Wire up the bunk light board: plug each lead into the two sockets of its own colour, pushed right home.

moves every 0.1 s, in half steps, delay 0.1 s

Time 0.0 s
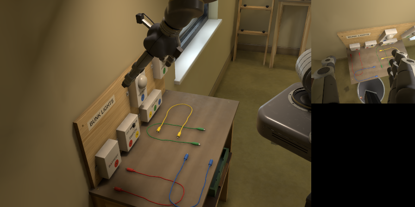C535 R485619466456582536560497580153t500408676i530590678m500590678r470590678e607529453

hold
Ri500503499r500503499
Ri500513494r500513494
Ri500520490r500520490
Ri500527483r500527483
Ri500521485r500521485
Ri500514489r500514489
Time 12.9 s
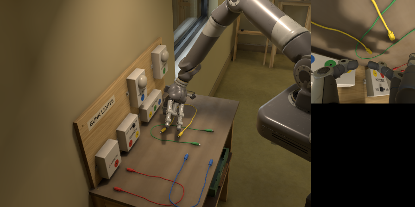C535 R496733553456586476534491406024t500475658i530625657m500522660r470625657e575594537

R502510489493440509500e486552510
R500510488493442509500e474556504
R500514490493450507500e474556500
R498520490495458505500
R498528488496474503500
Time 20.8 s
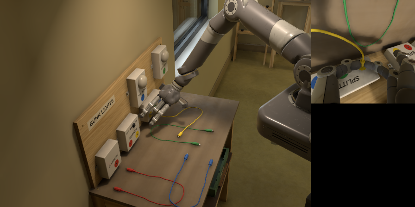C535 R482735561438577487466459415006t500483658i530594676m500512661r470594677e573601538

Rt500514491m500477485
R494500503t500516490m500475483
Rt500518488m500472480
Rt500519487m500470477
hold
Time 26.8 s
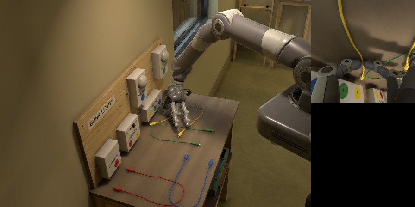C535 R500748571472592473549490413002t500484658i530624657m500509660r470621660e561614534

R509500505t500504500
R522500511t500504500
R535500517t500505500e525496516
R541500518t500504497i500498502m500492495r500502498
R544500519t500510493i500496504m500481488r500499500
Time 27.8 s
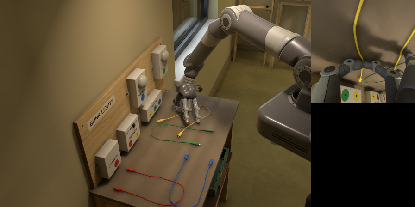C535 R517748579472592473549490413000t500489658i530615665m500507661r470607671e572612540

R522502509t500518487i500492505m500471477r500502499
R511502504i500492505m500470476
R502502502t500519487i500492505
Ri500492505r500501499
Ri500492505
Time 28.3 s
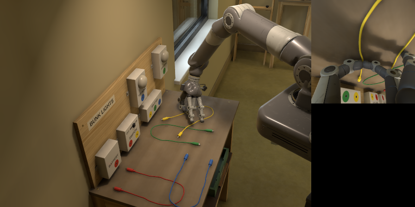C535 R521748581473592473548489413000t500489658i530610668m500506661r470608670e573612541

Ri500492505
Ri500492505r500497502
Rt500516488i500494503m500473479r500499501
Rt500505495i500503498m500489490r500507495
Rt500491500i500506496m500508497r500510493
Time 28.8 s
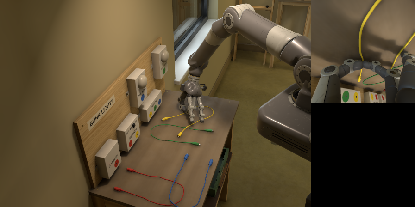C535 R522748580473592472548488413000t500489658i530609668m500506661r470606671e573612541

Rt500487500i500512492m500516499r500515488
Rt500486502i500511492m500517501r500514488
Rt500490501i500509492m500510502r500509492
Rt500493502i500504496r500505496
Rt500495501r500505496
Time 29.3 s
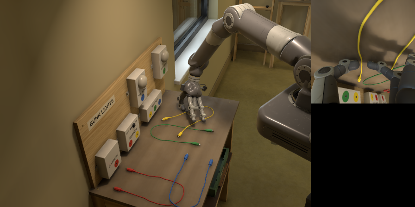C535 R521748581472592473549489413021t500478657i530623659m500522660r470619662e573612541

Rr500505496
Ri500503497
Rt500497502
hold
Ri500503497
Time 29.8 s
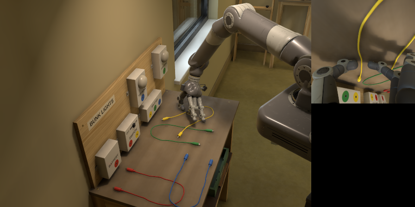C535 R522748581472592473549490413025t500475657i530621661m500522660r470625657e573612541

Rt500498502
R496494501
R494480499i500503497
R491466497t500501500
R491458495t500502499i500503497e503468495
R491460495i500506495
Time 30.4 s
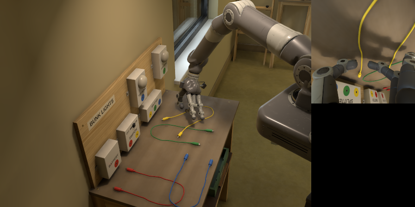C535 R520743580472592473549490413026t500474659i530618663m500522660r470625657e573608540

R494468499t500502499
R496482499i500505496
R500494498i500503497
hold
hold
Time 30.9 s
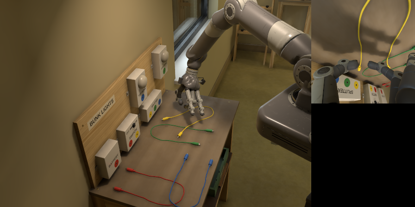C535 R519737580472592473549490413024t500476658i530624658m500522660r470625657e573602539

hold
R485500494499502504500
R469502485496506511500
R453508475492508515500
R445512471491510520500
R443514471491510520500
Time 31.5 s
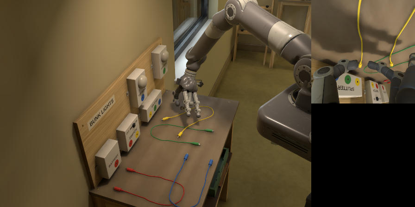C535 R511738576463588471546490412024t500476658i530625657m500522660r470625657e575606540

R449510476491508518500
R462508480494506515500e516524514
R473504486496506511500
R489502492
hold
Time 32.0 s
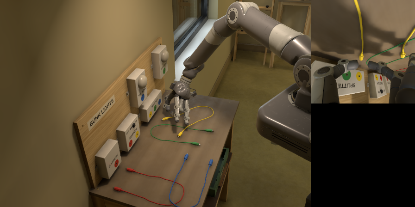C535 R500741570450581469541490409023t500476658i530625657m500522660r470625657e577610542

hold
hold
R491514497
R485528496500498500500
R487530496
R494526499
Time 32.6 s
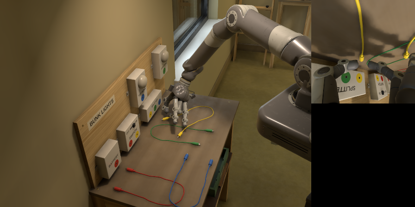C535 R498745569450581468542490410023t500476658i530625657m500522660r470625657e575615542

R500520498500500502500
R500514500
R500506500
hold
R502504498i500498502
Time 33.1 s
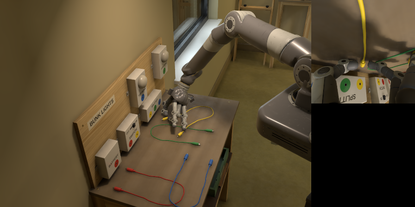C535 R497748569450580468542490410023t500476657i530626656m500522660r470625657e575618542

hold
Rt500500501
Ri500498502
hold
R502502500i500497502
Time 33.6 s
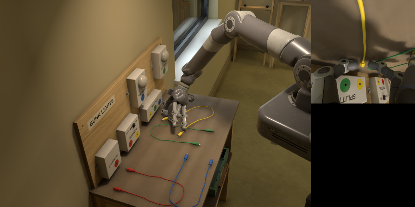C535 R497748569450580468542490410023t500476658i530626656m500522660r470625657e575618542

R504500499
hold
Ri500498502
hold
hold
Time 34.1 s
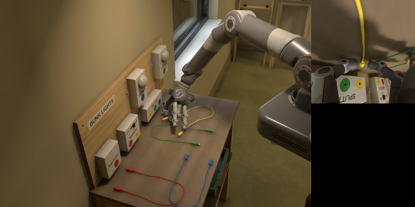C535 R498748569450580468541490410023t500476658i530625657m500522660r470625657e575618542

hold
hold
Rt500505499i500500501m500495500
hold
Rt500505500i500500499m500495500
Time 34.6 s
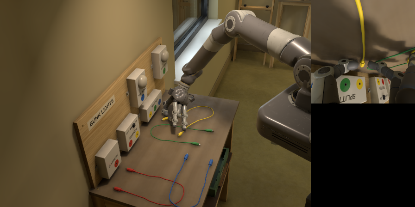C535 R498748569450580468541490410019t500478658i530625657m500520660r470625657e575618543

Ri500499500m500495500
Rt500503500m500495500
Rt500503500i500501499m500495500
Rt500504500m500495500
Rt500504500m500495500
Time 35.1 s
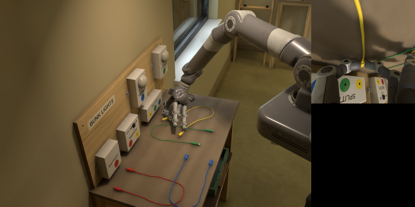C535 R498748569450580467542489410008t500482658i530623658m500513660r470625657e575618543

Rt500503498i500501499m500494497r500499501
Rt500511493i500498502m500482489r500495504
Rt500518488i500494505m500472480r500493506
Rt500520486i500490508m500469477r500493506
R498492500i500491508r500492506
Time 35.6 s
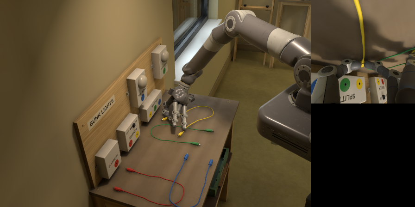C535 R498748569450580468542489410006t500483659i530623658m500512661r470620661e575618543

R498476500t500521486i500492506m500469477r500492506
R499458496498506500500i500492506r500492506
R502448486493520497500i500492506r500492505
R504454475489532494500t500521485i500492505r500493505e517432493
R507470466485542492500i500492505
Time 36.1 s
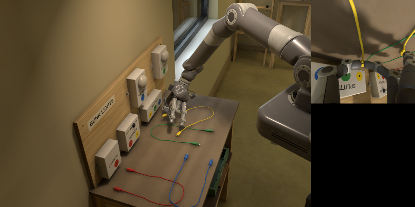C535 R498738567448580470532486406006t500483659i530612668m500512661r470607670e577605541

R508484462483548493500i500493504r500496502
R508488460481550493500i500492504r500502499
R508488460479550495500i500493504r500502498
R506490463480548499500i500494503r500499500
R495496472482542501500i500495502r500498501
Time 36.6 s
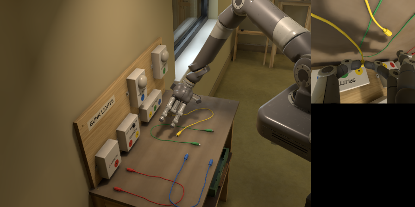C535 R500734557441579482485468406006t500483659i530600674m500512661r470606671e584594541

R478510487486532500500i500497501r500495503e523520515
R465518498490518502500i500497501r500495502e502532512
R469518507496508503500e484524503
R479512508e484516499
Rr500496502e492508499
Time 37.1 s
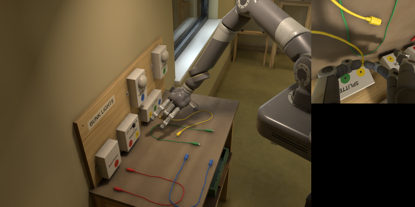C535 R493737555437577488466459415006t500483659i530595676m500512661r470599674e584600543

hold
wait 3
R500500500
hold
hold
R486492510500504500500
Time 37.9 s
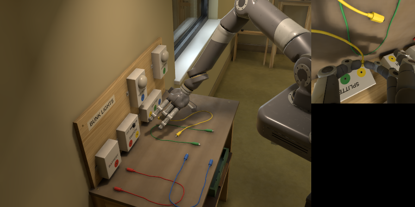C535 R493737556437577488466459415006t500483659i530595676m500512661r470595676e584600543

R471486519
R466488518500504500500
R470494513
R481498509
R489500506
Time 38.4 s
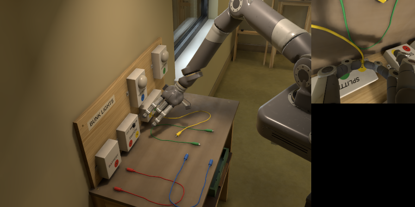C535 R485735560437577490464459416006t500483659i530595676m500512661r470595676e577600540

R492500503
R492498503
R492498503
R491498506
hold
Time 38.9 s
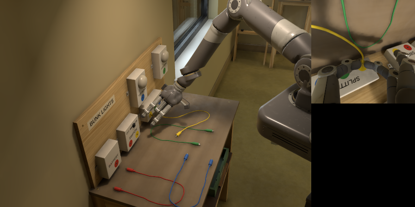C535 R484735560437577490464459416006t500483659i530595676m500512661r470595676e576600540

R490500504
R489500506
R489500506
hold
hold
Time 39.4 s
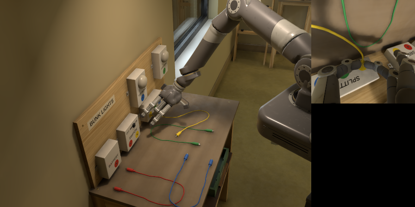C535 R484735560437577490464459416006t500483659i530595676m500512661r470595676e575600539

R487500506
hold
R487500506
R487500506502500500500
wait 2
R485500507
R483500507
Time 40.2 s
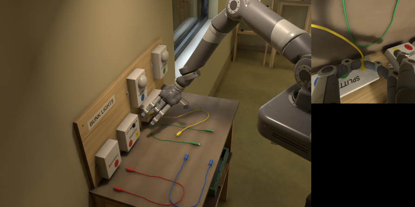C535 R484735561437577490464460416006t500483659i530595676m500512661r470595676e575600539

R481500507
R485498507
hold
R494500503
Re503506504
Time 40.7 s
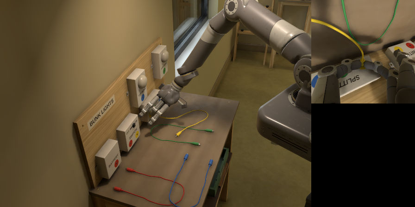C535 R482735561437577490464460416006t500483659i530595676m500512661r470595676e573601538

hold
hold
R496500501
R498500500
R500500500
hold
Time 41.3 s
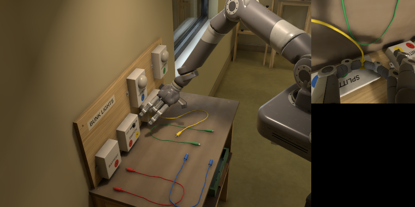C535 R482735561437577490464460416006t500483659i530595676m500512661r470595676e574601539

hold
Rt500511493m500483490
Rt500500499m500499500
Rt500498500m500501500
Rt500497500m500503500
Rt500496500m500505500
Rt500492500i500512494m500510500r500512494
Rt500494499i500520489r500517491
Ri500520488r500517490
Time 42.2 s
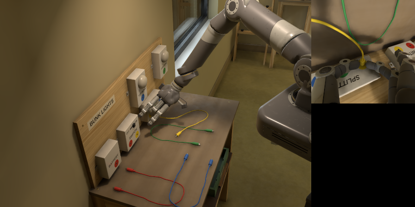C535 R482735561437577490464460416021t500476659i530605671m500520661r470605672e574601539

Rt500499499i500516489r500513491
Ri500511491m500500499r500510492
Ri500508494r500509492
Rr500507494
Ri500503498r500505496
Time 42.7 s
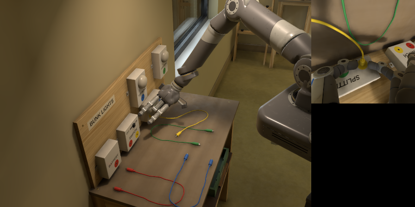C535 R482735561437577490464460416023t500475658i530624658m500522660r470622659e574601539

hold
R510488496
R523470492
R528466473502500500500
R523480445504500499500
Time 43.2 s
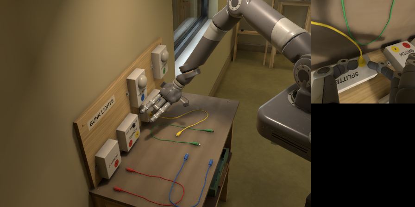C535 R485731560437577491464460416023t500475658i530623658m500522660r470625657e577597539

R516492426506500499500e567498525
R514498425506500497500e596534543
R515498433506498497500i500502498e611566549
R513496441506498499500e598580539
R507494444504500499500
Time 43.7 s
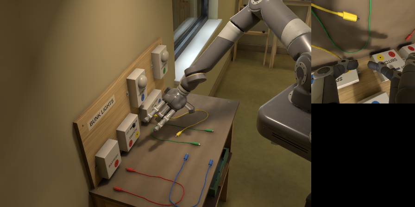C535 R490729540439579495464467413023t500475658i530623659m500522660r470624657e604606549

R506496436504500499500
R505500408508500499500
R497502385512500498500
R478504378514500498500
R460510381514500498500
